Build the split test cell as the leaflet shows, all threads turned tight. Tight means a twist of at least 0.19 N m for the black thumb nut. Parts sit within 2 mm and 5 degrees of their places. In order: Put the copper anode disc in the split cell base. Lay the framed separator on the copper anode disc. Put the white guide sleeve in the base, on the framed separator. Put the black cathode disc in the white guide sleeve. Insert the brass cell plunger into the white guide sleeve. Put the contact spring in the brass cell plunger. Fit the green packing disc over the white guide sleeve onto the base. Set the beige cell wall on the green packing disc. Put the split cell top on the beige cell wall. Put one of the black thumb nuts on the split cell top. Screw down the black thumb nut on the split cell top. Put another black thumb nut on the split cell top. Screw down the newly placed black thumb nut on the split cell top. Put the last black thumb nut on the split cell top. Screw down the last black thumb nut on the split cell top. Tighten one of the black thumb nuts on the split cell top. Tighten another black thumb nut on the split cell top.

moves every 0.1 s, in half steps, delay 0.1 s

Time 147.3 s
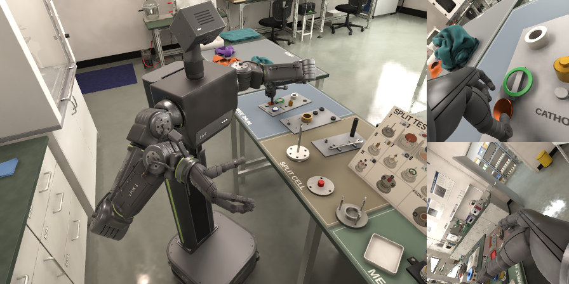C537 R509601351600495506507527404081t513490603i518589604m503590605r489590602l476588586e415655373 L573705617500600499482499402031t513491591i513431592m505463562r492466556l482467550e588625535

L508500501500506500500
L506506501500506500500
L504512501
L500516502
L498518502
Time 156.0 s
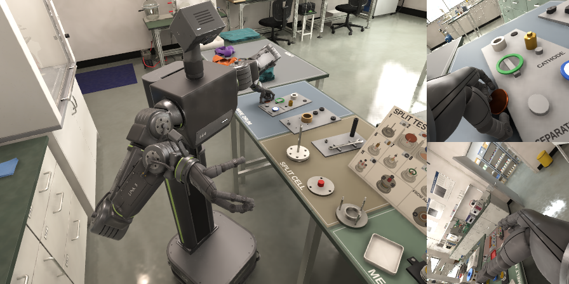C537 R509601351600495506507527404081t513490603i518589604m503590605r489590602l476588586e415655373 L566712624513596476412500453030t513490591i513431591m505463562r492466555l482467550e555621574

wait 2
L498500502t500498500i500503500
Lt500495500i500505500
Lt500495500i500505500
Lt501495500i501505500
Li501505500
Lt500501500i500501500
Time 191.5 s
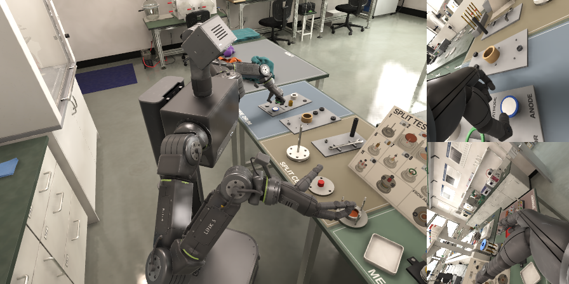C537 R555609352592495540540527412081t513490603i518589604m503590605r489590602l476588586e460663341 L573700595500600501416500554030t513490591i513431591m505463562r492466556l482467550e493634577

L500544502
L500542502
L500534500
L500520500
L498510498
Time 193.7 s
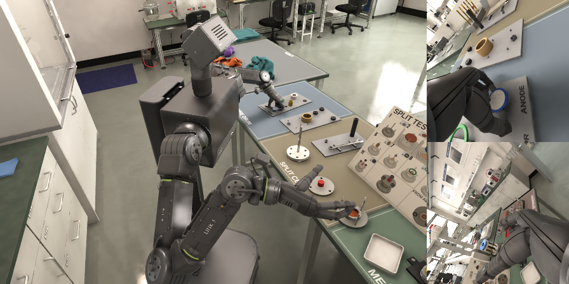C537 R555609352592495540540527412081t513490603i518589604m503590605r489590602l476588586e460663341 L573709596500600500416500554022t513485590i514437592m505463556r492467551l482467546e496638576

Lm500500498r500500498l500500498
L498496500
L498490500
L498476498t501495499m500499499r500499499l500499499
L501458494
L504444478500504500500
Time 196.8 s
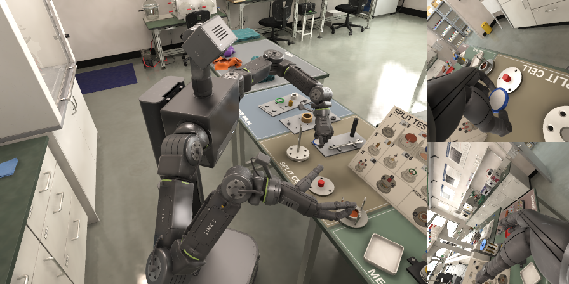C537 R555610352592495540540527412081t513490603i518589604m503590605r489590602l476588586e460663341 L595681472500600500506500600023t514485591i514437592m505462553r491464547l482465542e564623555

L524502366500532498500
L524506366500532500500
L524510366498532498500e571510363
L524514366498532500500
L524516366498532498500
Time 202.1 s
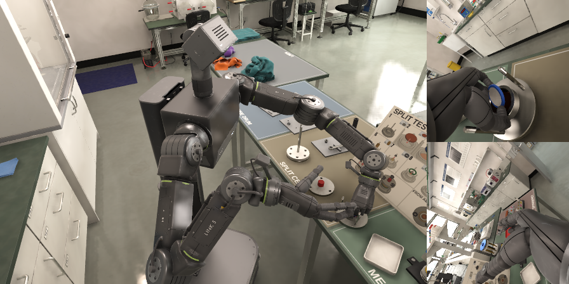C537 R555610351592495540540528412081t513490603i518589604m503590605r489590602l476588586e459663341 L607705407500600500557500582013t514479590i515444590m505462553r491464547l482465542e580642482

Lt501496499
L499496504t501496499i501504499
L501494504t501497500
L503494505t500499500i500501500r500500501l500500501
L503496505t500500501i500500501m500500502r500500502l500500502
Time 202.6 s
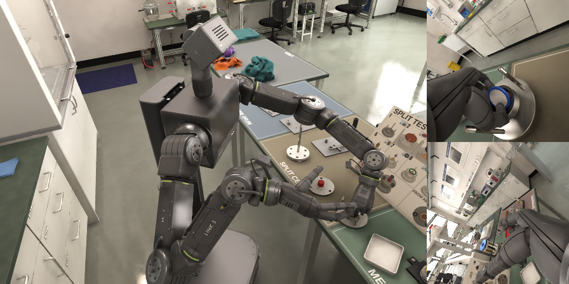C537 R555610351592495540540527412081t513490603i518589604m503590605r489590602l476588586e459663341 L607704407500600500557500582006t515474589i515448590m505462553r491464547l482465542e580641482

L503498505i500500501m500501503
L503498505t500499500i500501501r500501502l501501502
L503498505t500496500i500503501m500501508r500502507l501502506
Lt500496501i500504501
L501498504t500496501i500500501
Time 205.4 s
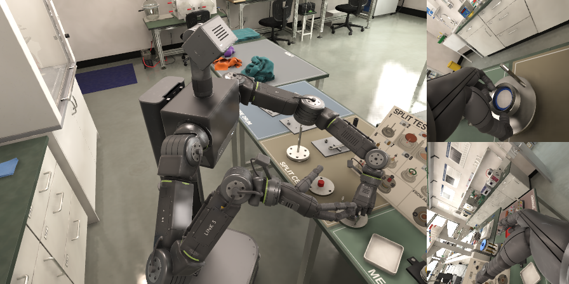C537 R555610351592495540540527412081t513490603i518589604m503590605r489590602l476588586e459663341 L608704407500600500557500582030t513490591i513431591m505464562r492466556l482467550e580641481

L492496499
L492496499
hold
L496498501
hold
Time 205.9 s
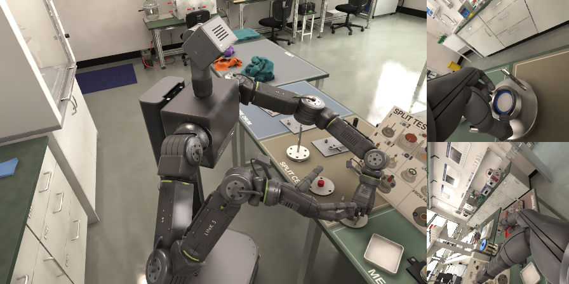C537 R555610351592495540540528412081t513490603i518589604m503590605r489590602l476588586e459663341 L607704406500600500557500582030t513490591i513431591m505464562r492466556l482467550e580641482

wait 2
L497492504
L497482504
L497462504
L497442504
L498420502
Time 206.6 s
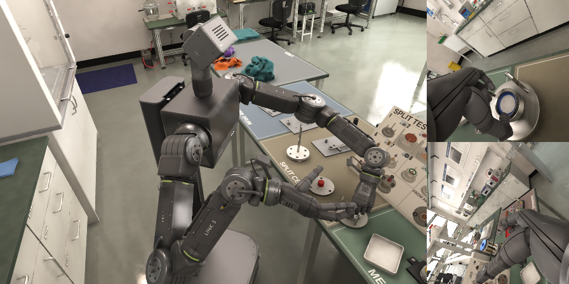C537 R555610351592495540540527412081t513490603i518589604m503590605r489590602l476588586e459663341 L607699406500600500557500582030t513490591i513431591m505464562r492466556l482467550e581639483

L499410504
L497420504e511456508
L497440504
L498464502
hold
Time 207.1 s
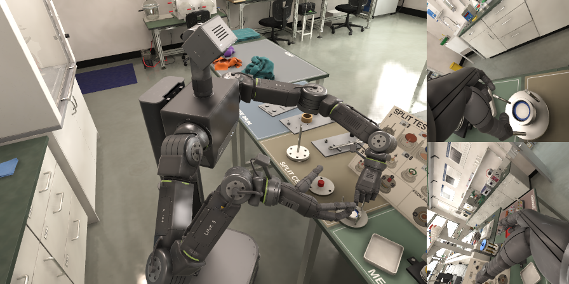C537 R555610351592495540540527412081t513490603i518589604m503590605r489590602l476588586e459663341 L607684407500600499557500582030t513490591i513431591m505464562r492466556l482467550e583631486

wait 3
Li500499502
Lt501503506i499495508
Lt502510511i499488512
Lt500517512i500485510
Lt500517506i501489504
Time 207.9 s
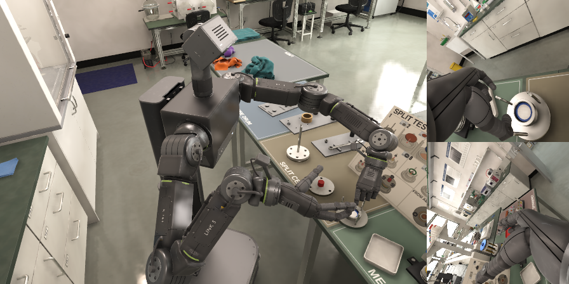C537 R555610351592495540540527412081t513490603i518589604m503590605r489590602l476588586e459663341 L607684406500600500557500582042t515497600i512421602m505464562r492466556l482467550e583631486

Lt499510501i501493500
Lt499504499
hold
hold
L499498520500494500500t499494501i500505502
L497498542500486500500t499489501i500511502
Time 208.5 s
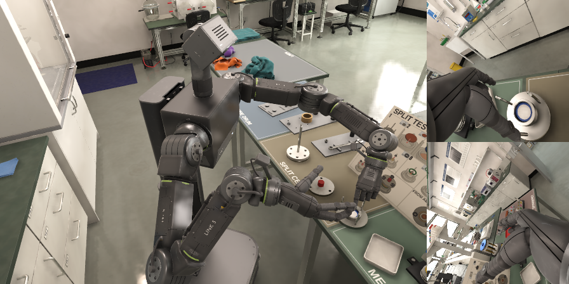C537 R555610351592495540540528412081t513490603i518589604m503590605r489590602l476588586e459663341 L607684407500600500557500582059t513509604i513412604m505464562r492466556l482467550e583631487

L500498577500474500500t500488501i500511501
L499498607500462500500t500489500i500511500
L497498631500454500500t500497500i500502500e497484658
L495498641498450502500t500491500i500508500m500500498r500500498l501499499e484476662
L495498645498448502500t500499500i500499500m500499500r500499500l501500501
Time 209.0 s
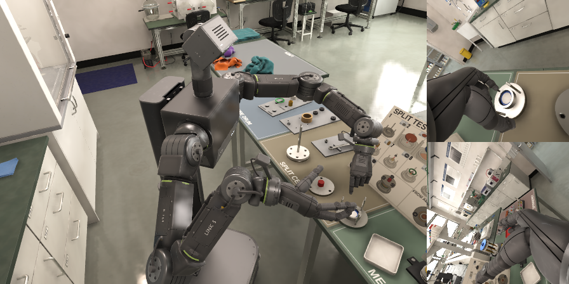C537 R555610351591495540540527412081t513490603i518589604m503590605r489590602l476588586e459663341 L607684425501600500537500593039t513496605i513425606m505464562r492466556l482467550e585629507

L495498643500448502500t500496500i500504500r500500499l501500500
L497498643500448502500t500501500i500500499m500500501r500500501l500500501
L497500643502448502500t500498500i500505500
L497500645502448500500t500501500i500499500
L497500643502448500500i500499500
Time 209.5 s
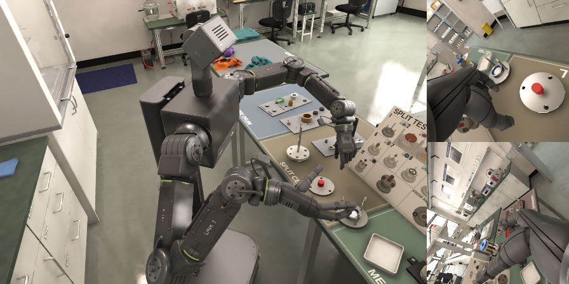C537 R555610352591495540540527412081t513490603i518589604m503590605r489590602l476588586e459663341 L607684457501600500496501600033t513492605i513430605m505463562r492466556l482467550e573625544

L497498643500448500500
L497498641500448500500
L497500643500448502500
L497500643502450502500
L497500643502448500500
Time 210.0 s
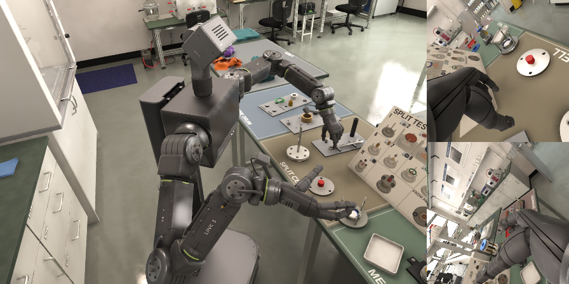C537 R555610352591495540540527412081t513490603i518589604m503590605r489590602l476588586e459663341 L607684487501600499460501591035t513493605i513428605m505463562r492466556l482467550e553624565

L495498641502448500500
L495498641502448500500
Re500502500 L497498641500448500500e403502539
L497500643500448500500
L497500643500448500500
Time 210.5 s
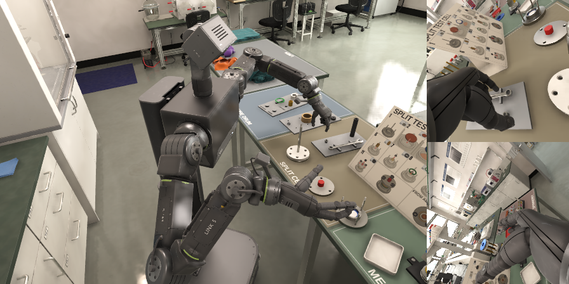C537 R555610352591495540540527412081t513490603i518589604m503590605r489590602l476588586e460663341 L607684517501600499429501570035t513493605i513428605m505463562r492466556l482467550e531623576

L495500643502448500500
L495498641502448500500
L497498641502448500500e438504508
L497498641502448500500
L497500641500448500500
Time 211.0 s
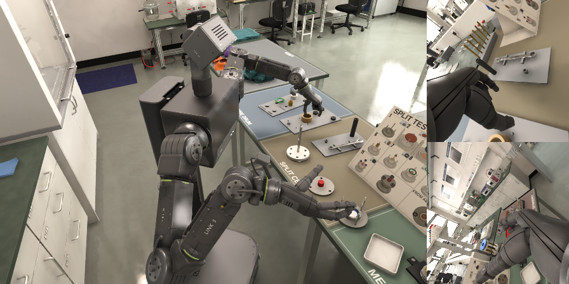C537 R555610352591495540540527412081t513490603i518589604m503590605r489590602l476588586e460663341 L607684547500600500408500539035t513493605i513428605m505463562r492466556l482467550e517623579

L497500643500448500500
L497502643502448500500
L497506643502448500500e480500501
L497512641502448500500e494504499
L497520641502446498500e500506500
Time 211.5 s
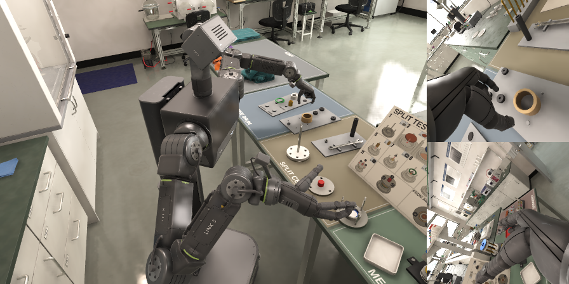C537 R555610352591495540540527412081t513490603i518589604m503590605r489590602l476588586e460663341 L606685576500600499400500502035t513493605i513428605m505463562r492466556l482467550e511623579

L497522641502446498500e512502500
L497528643502446500500e525506498
L497526641502448500500
L499526642502448500500
L498526637502448500500
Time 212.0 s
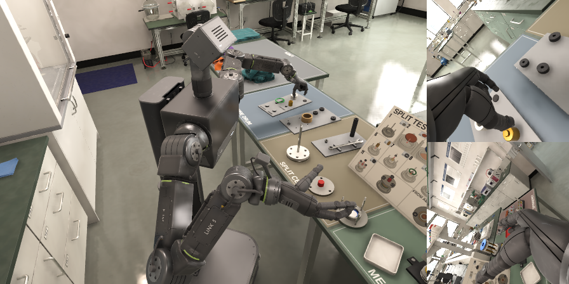C537 R555609352591495540540527412081t513490603i518589604m503590605r489590602l476588586e460663340 L606691606500600499406499465035t513493605i513428605m505463562r492466556l482467550e516625579

L499524632502450500500
L499520607502458500500
L499512579504470499500
L501504545504482499500
hold
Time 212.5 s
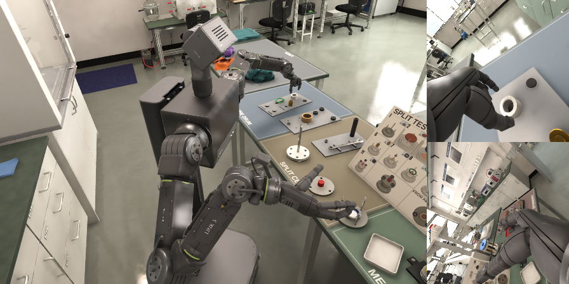C537 R555610352592496540540527412081t513490603i518589604m503590605r489590602l476588586e460663340 L606695627500600499420500440035t513493605i513428605m505463562r492466556l482467550e527626577

hold
hold
hold
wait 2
L499498496
L499498494
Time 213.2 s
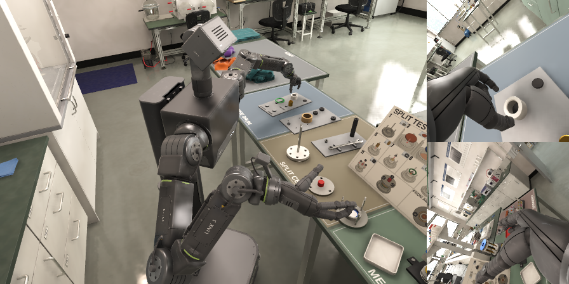C537 R555610352592495540540527412081t513490603i518589604m503590605r489590602l476588586e460663340 L606695628500600500420500439035t513493605i513428605m505463562r492466556l482467550e528626576

hold
hold
hold
hold
L496506499
L496516499
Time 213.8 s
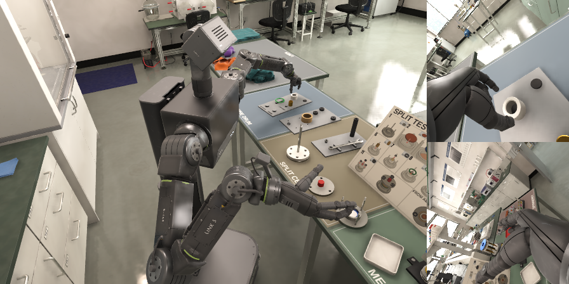C537 R555610352592495540540527412081t513490603i518589604m503590605r489590602l476588586e460663340 L607695627500600500420500439035t513493605i513428605m505463562r492466556l482467550e528626576

L496530499
L496540499498502500500
L496538499
L498530502
L498516502
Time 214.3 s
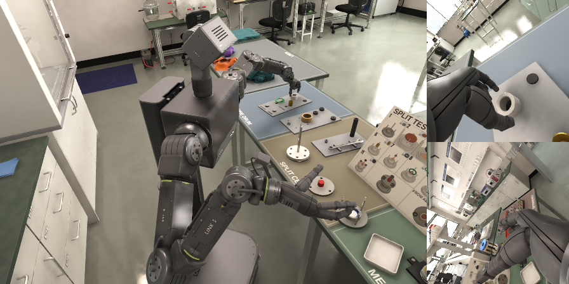C537 R555610352592495540540527412081t513490603i518589604m503590605r489590602l476588586e460663340 L606702627500600499420500440035t513493605i513428605m505463562r492466556l482467550e532627575

L498508500
hold
hold
hold
L496498499t500498500i500503500
Lt500496500i500505500
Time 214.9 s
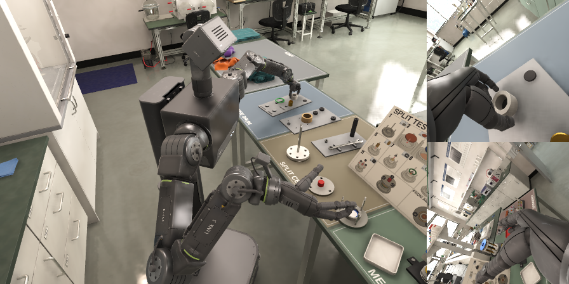C537 R555610352592495540540527412081t513490603i518589604m503590605r489590602l476588586e460663340 L606704628500600500420500440034t513493605i513429605m505463562r492466556l482467550e533628575

Li500505500
Lt500496500i500505500
Lt500496500i500505500
Lt500496500i500505500
Lt500496500i500505500
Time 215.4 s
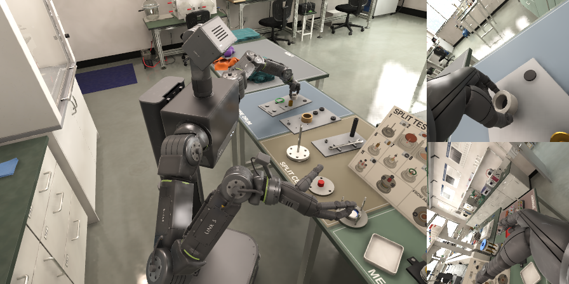C537 R555610352592495540540527412081t513490603i518589604m503590605r489590602l476588586e460663340 L606704628500600500420500440025t513487605i513437605m505463562r492466556l482467550e533628575

Lt500499500i500501500
Lt500494499i500505499m500500499r500500499l500500499
Lt500489498i501510498m500500497r500500497l500500498
Lt501488498i502512498l501500498
Lt501487498i502513498m500500497l501500498
Lm500500497r500500498l501500498
Lr500500498
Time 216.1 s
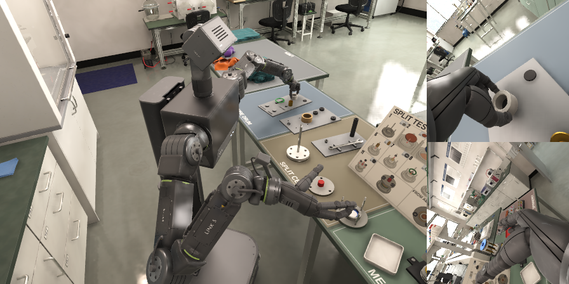C537 R555610352592495540540527412081t513490603i518589604m503590605r489590602l476588586e460663340 L606704628500600500420500440022t513485605i513438605m505463559r492466553l483467548e533628575

Lm500500497r500500498l500500498
hold
Lm500500498r500500498l500500498
L498494500
L498488500m500499498r500500498l500499498
L499474496
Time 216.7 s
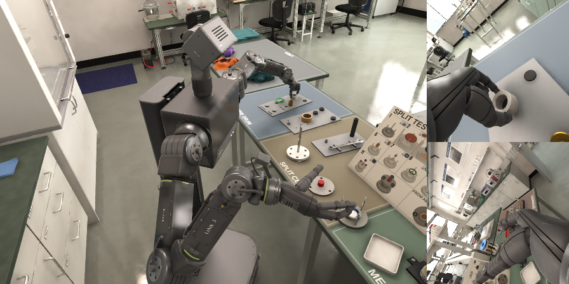C537 R555610352592495540540527412081t513490603i518589604m503590605r489590602l476588586e460663340 L606703628500600500420500440023t513486605i513438605m505463554r492466549l482467544e533628575

L497456491500502500500
L496446475500508500500r500499499l500499499
L496440451500518498500
L497444420500530498500
L499452392500540498500
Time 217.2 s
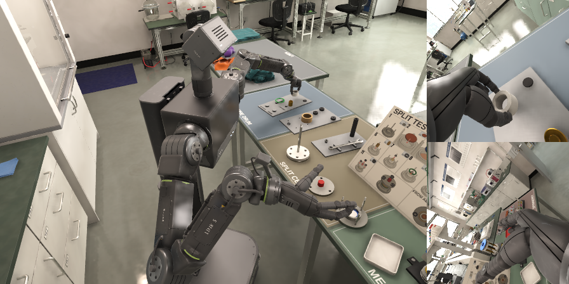C537 R555609352592495540540527412081t513490603i518589604m503590605r489590602l476588586e460663340 L606694621500600500415500447023t513486605i513438605m505462553r492466548l482465543e523625578

L500460374500548500500r499499499
L500464362500552500500
L498466360500552500500
L499468358498552500500
L499470358498552500500
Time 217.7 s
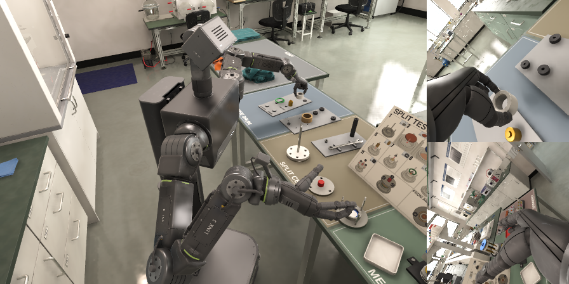C537 R555610352592495540540527412081t513490603i518589604m503590605r489590602l476588586e460663340 L606686594500600501402501479023t513486605i513438605m505462553r491465547l482465543e513621579

L498470360498554500500
L499476358498554502500e496502501
L499482358498552502500e504506501
L499490356498552502500e514508500
L497496358498552500500
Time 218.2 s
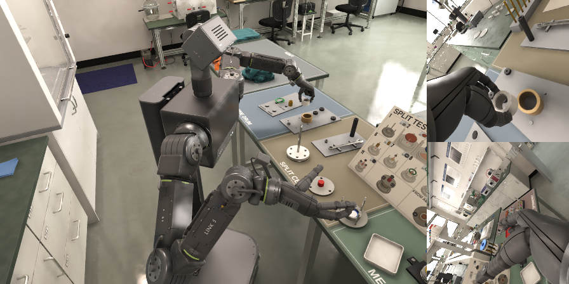C537 R555610352592495540540527412081t513490603i518589604m503590605r489590602l476588586e460663341 L607682565500600501401500516023t513486605i513438605m505462553r491465547l482465543e512621579

L499498356498554500500
L499500356498554500500
L499500356498552502500
L497500356498552502500
L497500356498552502500t502487498r500499500
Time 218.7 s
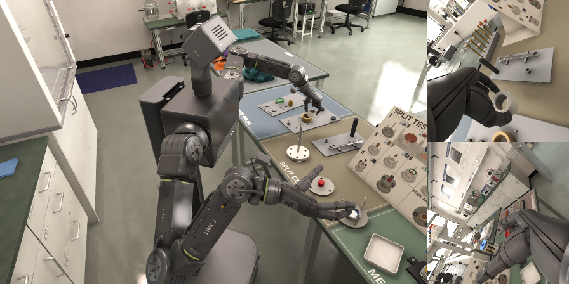C537 R555610352592495540540527412081t513490603i518589604m503590605r489590602l476588586e460663341 L607681539501600501412500548023t513486605i513438605m505462553r491465547l482465543e518621578

L497500358498552500500
L498500360498552500500
L498498360498552500500
L498498360498552500500
L499498358498550500500
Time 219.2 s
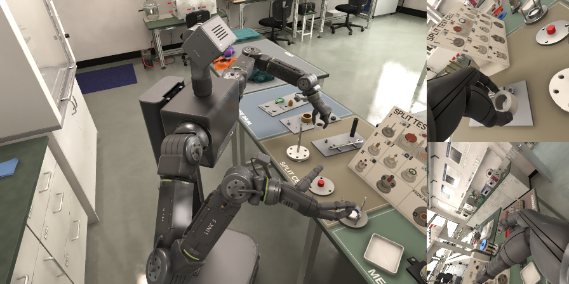C537 R555610352592495540540527412081t513490603i518589604m503590605r489590602l476588586e460663341 L607682507500600500439500579023t514486605i513438605m505462553r491464547l482465543e538622573

L498498360498550500500
L498498360500550500500e605506438
L498498360500552500500e605504426
L498498360500552500500e602500417
L498498362498552500500
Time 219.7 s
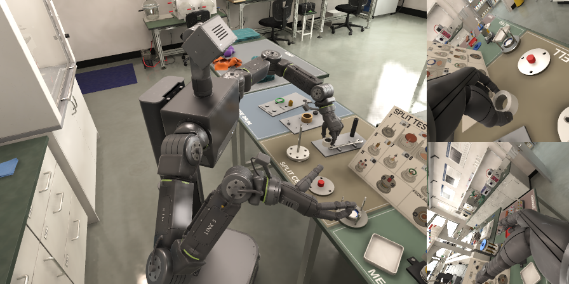C537 R555610352592495540540527412081t513490603i518589604m503590605r489590602l476588586e460663341 L607682477500600500471500596023t514486605i513438605m505462553r491464547l482465543e560624559

L498498362498550500500
L498498362498550500500
L498498360498550500500
L498498360498550500500e572514368
L498498360498550500500e560512364
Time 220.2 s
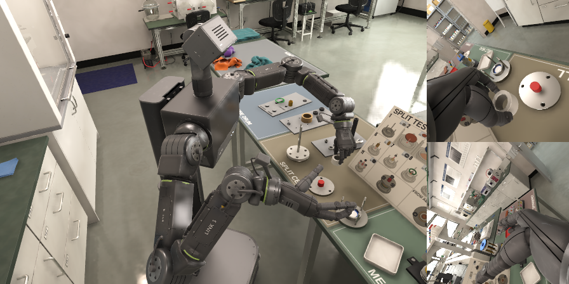C537 R555610352592495540540527412081t513490603i518589604m503590605r489590602l476588586e460663341 L607682448499600500508500600023t514486605i513438605m505462553r491464547l482465543e577626536

L498498362498550498500
L498498362498550498500
L498496364498550498500
L499498368500550500500
L498498384498542500500
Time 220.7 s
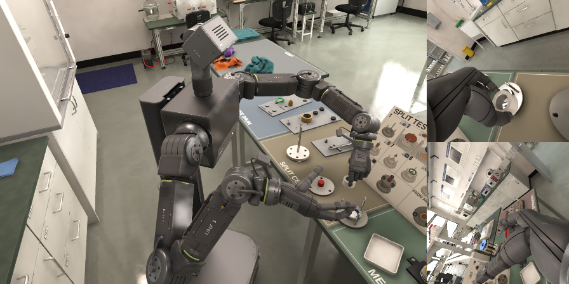C537 R555610351592495540540528412081t513490603i518589604m503590605r489590602l476588586e460663341 L607682419499600500543500590023t514486605i513438605m505462553r491464547l482465543e585630504

L498498411498532500500
L497498443498520498500
Le495492453
hold
hold
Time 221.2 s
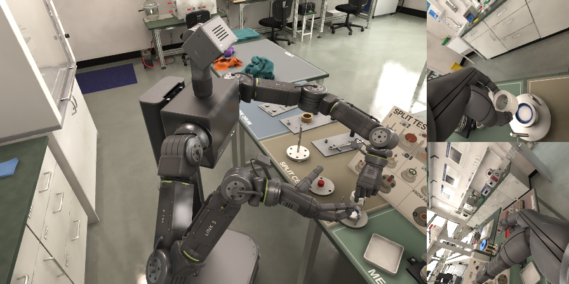C537 R555610351592495540540528412081t513490603i518589604m503590605r489590602l476588586e459663341 L607682406499600500557501582023t514486605i513438605m505462553r491464547l482465543e583631487

hold
hold
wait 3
L499498508t500488498
hold
hold
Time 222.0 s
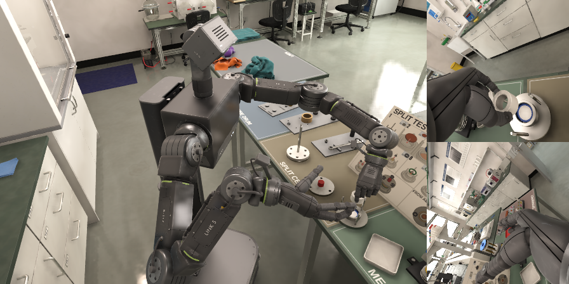C537 R555610351592495540540528412081t513490603i518589604m503590605r489590602l476588586e460663341 L607682407500600499557501582023t514486605i513438605m505462553r491464547l482465543e584630488

hold
hold
L498510502
L498522502
L498544502
L498558502
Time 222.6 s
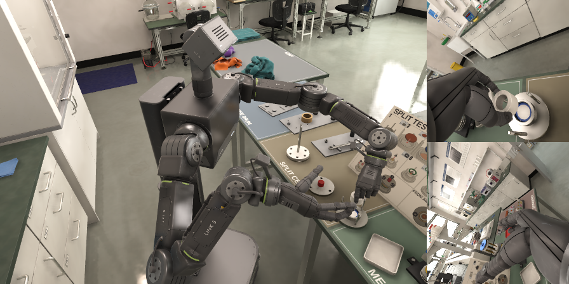C537 R555610351592495540540528412081t513490603i518589604m503590605r489590602l476588586e460663341 L607685407500600499557501582023t513486605i513438605m505462553r491464547l482465543e583632487

L498564502
L498560502
L498544502
L498528502
hold
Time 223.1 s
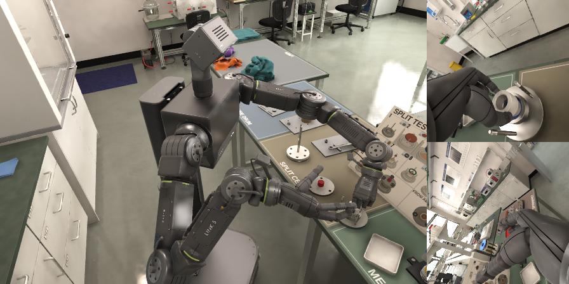C537 R555610351592495540540528412081t513490603i518589604m503590605r489590602l476588586e460663341 L607696407500600499557501582023t513486605i513438605m505462553r491464547l482465543e582638485

hold
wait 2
L499500504502502498500
hold
L499504504
L500508502
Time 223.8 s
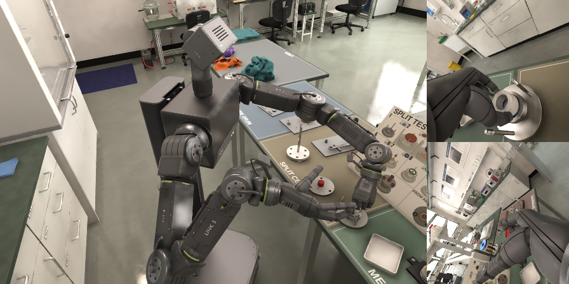C537 R555610351592495540540528412081t513490603i518589604m503590605r489590602l476588586e460663341 L607697407500600500557500582023t513486605i513438605m505462553r491464547l482465543e582639484

L500510502
L500510502
L497510504
L497510504
L497508504
